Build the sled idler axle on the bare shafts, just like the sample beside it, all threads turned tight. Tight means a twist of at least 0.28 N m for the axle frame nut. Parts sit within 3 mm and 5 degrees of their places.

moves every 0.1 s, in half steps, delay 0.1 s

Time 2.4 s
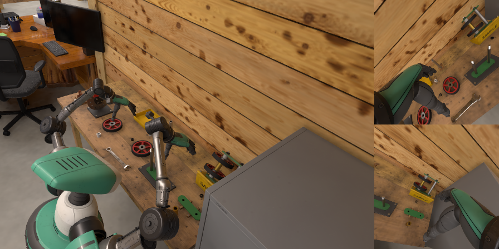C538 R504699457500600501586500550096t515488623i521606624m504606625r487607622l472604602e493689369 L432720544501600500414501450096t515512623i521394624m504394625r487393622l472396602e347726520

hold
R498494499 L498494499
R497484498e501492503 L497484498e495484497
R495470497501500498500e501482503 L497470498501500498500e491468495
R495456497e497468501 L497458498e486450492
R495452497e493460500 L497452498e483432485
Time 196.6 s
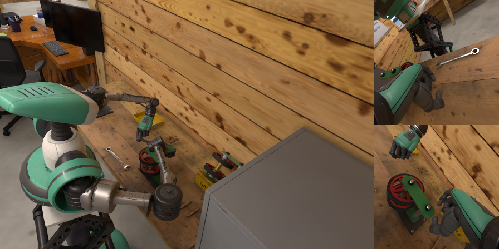C538 R493749492500600500542500591017t516524606i517570608m507543574r490540565l478540558e498691386 L453774566500600500543500591017t517476607i517430608m507457574r490460566l479461560e391705562

R565512411r500500501
R562518413
R557518420l500499501
R547516437
R533510457
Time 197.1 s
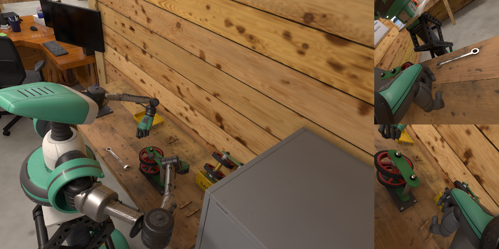C538 R509753469500600500542500591017t517525606i517570608m507543574r490540566l479539559e491692364 L453774566500600501543499591017t517476607i517430608m507457574r490460566l479461560e391705562

R516504477
hold
R500500500
hold
R502500497 L501496498500498500500t500500499
R511500481 L508482484500490500500t500497499i501503499r500500499l500500499
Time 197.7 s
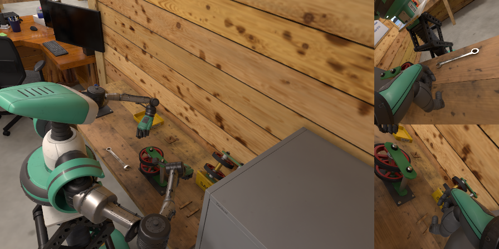C538 R511754467500600500542500591017t517525606i517570608m507543574r490540566l479539560e489693362 L453774566500600501542500591017t517476607i517430608m507457574r490460566l479461560e391704562

R523500462 L518466466500478500500t500499500i500502500r499500500l501500500
R532498442e476492462 L527446448500466500500t500496499i500503499r500500499l500500499
R539498432e470490454 L535432435500458500500t500501500i500500501r500500501l500500501
R536498440 L538424425500454500500t500501500
R527500455 L541424424500450500500e479474508
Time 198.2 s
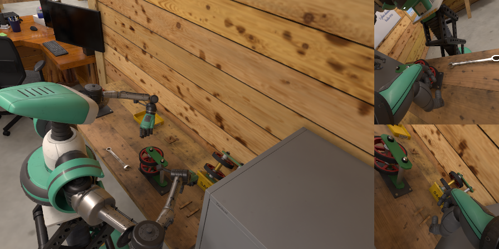C538 R519753453500600500542500591017t517525606i517570608m507543574r490540566l479539560e483691352 L460759552500600501512499599014t517474606i517432608m507457574r490460566l478461560e386700564

R514500476 L544432419498450499500e487476506
R504500493 L547440414498450499500e491480504
L550454409498450499500
L552472403500448500500
L555496400501448498500
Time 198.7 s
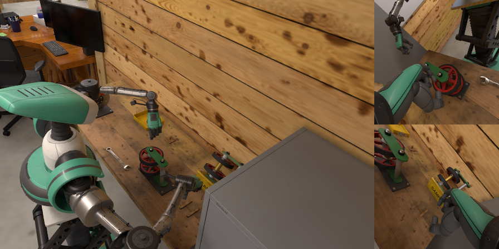C538 R521754450500600500542500591017t517525606i517570608m507543574r490540566l479539560e482691350 L472746532499600501470499595015t517475606i517432608m507457574r490460567l478461560e386696564

L555516400499450497500e530498493
L552528405499452497500
L548532412501456498500
L540530430501468498500
L529522452499482497500
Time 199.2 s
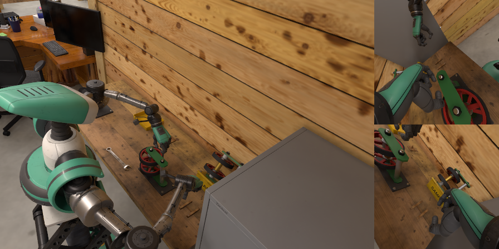C538 R521754450500600500542500591017t517525606i517570608m507543574r490540566l479539560e482691350 L485750506499600501433499574015t517475606i517432608m507457574r490460567l478461560e396696561

L513512475499492497500
L502504492
L500500500
L500500500500500500500
L500502500
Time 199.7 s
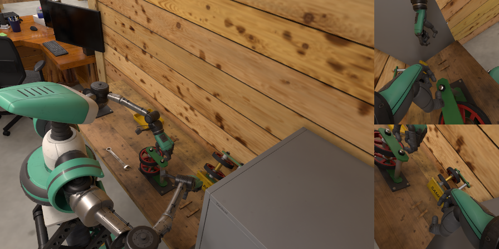C538 R521753450500600500542500591017t517525606i517570608m507543574r490540566l479539560e482691350 L488752502500600500429500570015t517475606i517432608m507457574r490460567l478461560e398697560

L500510500
L500520500
L501522498e503502499
L500522500
L500520500
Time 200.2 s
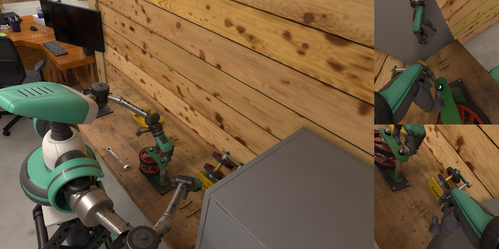C538 R521754450500600500542500591017t517525606i517570608m507543574r490540566l479539560e482691350 L488756501500600500429500571015t517475606i517432608m507457574r490460567l478461560e399698560

L500518500
hold
hold
hold
L500500500
L500500500500494500500
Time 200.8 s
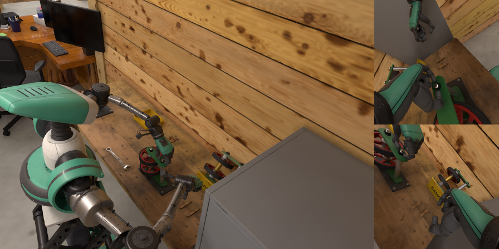C538 R521754450500600500542500591017t517525606i517570608m507543574r490540566l479539560e482691350 L488759502500600500429500571015t517475606i517432608m507457574r490460567l478461560e399699560

L499502502500466500500
L497504501502436501500e482510506
L496504500503418499500e484538500
L497502501503408499500
L498502503501402498500
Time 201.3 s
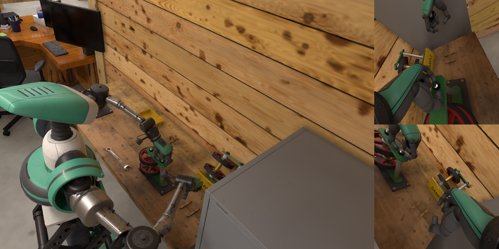C538 R521753450500600500542500591017t517525606i517570608m507543574r490540566l479539560e482691350 L487760502499600501404499530015t517475606i518433608m507457574r490460567l478461560e397704560

L499502502501402498500i499499500
L499504502503402499500
L499504502503402499500
L498504499503426499500t500495500i500504501
L498502499502464501500e531506479
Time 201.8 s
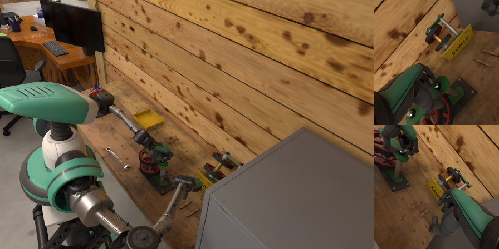C538 R521754450500600500542500591017t517525606i517570608m507543574r490540566l479539560e482691350 L487760502501600499416500445014t517474606i517433607m507457574r490460567l478461560e408711552

Li500504501
L497504501t500501500i501505500
Lt500503500
Li501505500
Lt500500499i499500500r500500499
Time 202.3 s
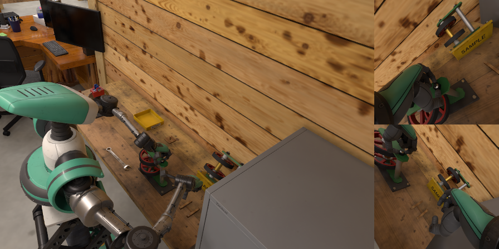C538 R521753450500600500542500591017t517525606i517570608m507543574r490540566l479539560e482691350 L487760502501600500422501438009t517473606i518439607m507457574r490460567l478461560e410711551

Lt501488496i501509495m500500499r500500498l501500498
Lt502479490i503517489m500500497r500500497l501500497
Lt503475487i505521485r500500497
L499502497502510501500i505522485m500500497r500500497l501500497
L500504493501524503500t503475486i505524484m500500497r500500497
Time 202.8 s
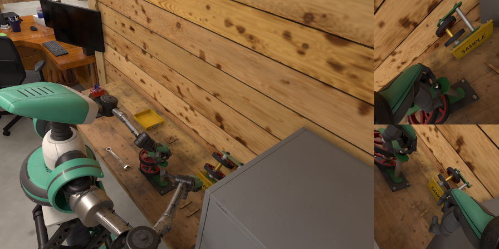C538 R521753450500600500542500591017t517525606i517570608m507543574r490540566l479539560e482691350 L487760502501600500421501438006t518469606i519440607m507457571r490460563l479461557e409711552

L499504490499534502500i505524483m500500497r500500497l501500498
L498504487499538502500t502476485i506525482m500500497r500500497l500500498
L497504486499538502500
L498504485499540502500m500500497r500499497l500500498
L496506484499532502500
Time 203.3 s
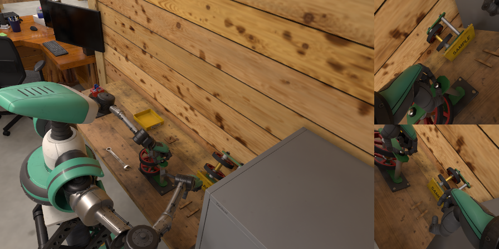C538 R521754451500600500542500591017t517525606i517570608m507543574r490540566l479539560e482691350 L487760502501600501407501463005t521468607i518439608m507456567r490460559l479461554e403709556

Lm500500497r500499498l500499498
hold
hold
L497506482499516502500t497476484m500499499r499499499l500499499e498492503
L494506482499524502500
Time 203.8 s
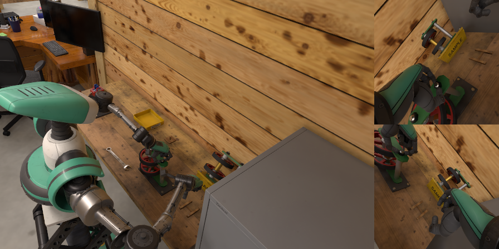C538 R521754451500600500542500591017t517525606i517570608m507543574r490540566l479539560e482691350 L487760502501600501404501472006t522468607i518438609m507456563r490459557l479460552e402708557

L495506481499520502500t499476484m500499499r500499499l500499499
L495506481
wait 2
L495506478
L496506476
L495506474
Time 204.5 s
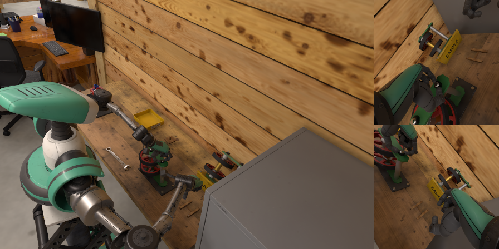C538 R521754451500600500542500591017t517525606i517570608m507543574r490540566l479539560e482691350 L487760503502600501402502479006t522468607i518438609m507455562r490458556l478459551e401707558

L494506471
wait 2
L495506469
L495506466
L496506465
L495506462
